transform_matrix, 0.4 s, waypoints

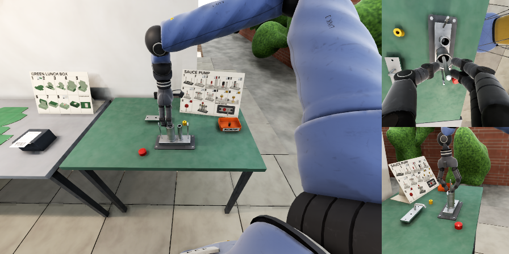R 679 -118 162, -10 4 -99, -93 36 11, 24, tips 0 -25 177, 15 23 178, -15 21 178. Camera 135 -35 609, 69 -26 -67, -36 -93 0
matrix: -0.365 -0.926 -0.099 0.679 -0.931 0.363 0.038 -0.118 0.000 0.106 -0.994 0.162; gripper: 0.024; thumb: 0.000 -0.025 0.177; index: 0.015 0.023 0.178; middle: -0.015 0.021 0.178

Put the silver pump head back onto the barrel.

matrix: -0.365 -0.927 -0.090 0.680 -0.931 0.363 0.038 -0.119 -0.003 0.097 -0.995 0.177; gripper: 0.044; thumb: 0.000 -0.037 0.177; index: 0.015 0.036 0.178; middle: -0.015 0.036 0.178
